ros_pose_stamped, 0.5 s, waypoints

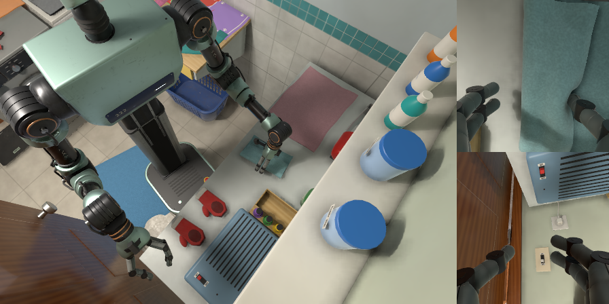R 511 -260 1211, 77 0 -64, 0 100 0, 45, tips 0 -32 145, 12 31 146, -12 30 146. L 419 300 893, 4 -22 -97, -31 92 -22, 86, tips 0 52 145, 12 -51 147, -12 -50 147. Base. Camera 617 -85 2033, -28 24 -93, 65 76 0
right_pose: {position: {x: 0.5109, y: -0.2599, z: 1.2113}, orientation: {x: 0.000, y: 0.907, z: 0.000, w: 0.422}}
right_gripper: {position: 0.0453}
right_thumb: {thumb_x: 0.0000, thumb_y: -0.0320, thumb_z: 0.1452}
right_index: {index_x: 0.0115, index_y: 0.0306, index_z: 0.1465}
right_middle: {middle_x: -0.0115, middle_y: 0.0301, middle_z: 0.1464}
left_pose: {position: {x: 0.4190, y: 0.2996, z: 0.8930}, orientation: {x: -0.157, y: 0.981, z: -0.113, w: 0.001}}
left_gripper: {position: 0.0857}
left_thumb: {thumb_x: 0.0000, thumb_y: 0.0523, thumb_z: 0.1454}
left_index: {index_x: 0.0115, index_y: -0.0506, index_z: 0.1465}
left_middle: {middle_x: -0.0115, middle_y: -0.0504, middle_z: 0.1467}
base: {forward: 0.0000, left: 0.0000, turn_left: 0.000}

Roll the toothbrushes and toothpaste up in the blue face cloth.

right_gripper: {position: 0.0454}
right_thumb: {thumb_x: 0.0000, thumb_y: -0.0321, thumb_z: 0.1452}
right_index: {index_x: 0.0115, index_y: 0.0310, index_z: 0.1468}
right_middle: {middle_x: -0.0115, middle_y: 0.0311, middle_z: 0.1461}
left_pose: {position: {x: 0.4232, y: 0.2854, z: 0.8932}, orientation: {x: -0.157, y: 0.981, z: -0.113, w: 0.001}}
left_gripper: {position: 0.0851}
left_thumb: {thumb_x: 0.0000, thumb_y: 0.0519, thumb_z: 0.1458}
left_index: {index_x: 0.0115, index_y: -0.0507, index_z: 0.1465}
left_middle: {middle_x: -0.0115, middle_y: -0.0509, middle_z: 0.1466}
base: {forward: -0.0001, left: 0.0002, turn_left: 0.000}
